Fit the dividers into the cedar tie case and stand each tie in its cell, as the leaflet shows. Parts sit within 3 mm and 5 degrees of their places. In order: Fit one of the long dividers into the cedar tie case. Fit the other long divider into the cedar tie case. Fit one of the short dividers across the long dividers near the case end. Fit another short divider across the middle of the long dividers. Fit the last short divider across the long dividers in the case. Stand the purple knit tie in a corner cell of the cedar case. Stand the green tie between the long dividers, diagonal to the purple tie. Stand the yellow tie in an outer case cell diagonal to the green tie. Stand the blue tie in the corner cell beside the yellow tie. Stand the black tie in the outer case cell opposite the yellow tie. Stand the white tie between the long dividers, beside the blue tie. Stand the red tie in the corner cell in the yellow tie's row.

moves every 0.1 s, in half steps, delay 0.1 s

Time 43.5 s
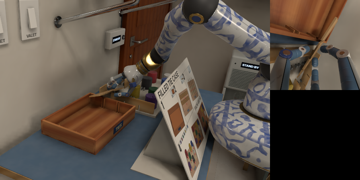C522 R487603501431571513439433541032t500476647i521512647m479512647e546507432

R479514507
R479510507
R481508505
R482506505
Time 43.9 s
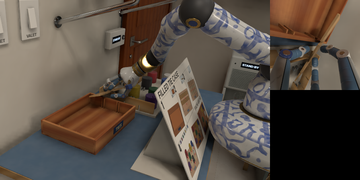C522 R483606503430570514440432541032t500476647i521512647m479512647e544511433

R488504504
hold
hold
Rt500503500i498499500m503498500
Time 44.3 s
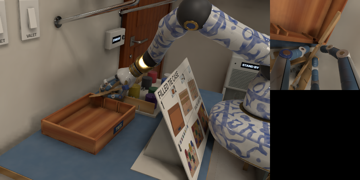C522 R480607503430570514440432541032t500476647i521512647m479512647e543512434

Rt500505500i496497500m505497500
Rt500505500
Rt500505500i496497500m505497500
Rt500505500i496498500m505497500
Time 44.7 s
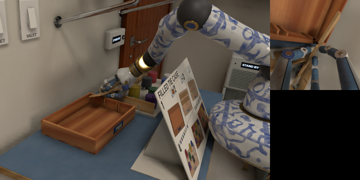C522 R480607503430570514440432541023t500481647i517510647m483509647e543512434

Rt500505500i495498500m505497500
Rt500505500i495498500m505497500
Rt500505500i495497500m506497499
Rt500500499i495497500m506496499
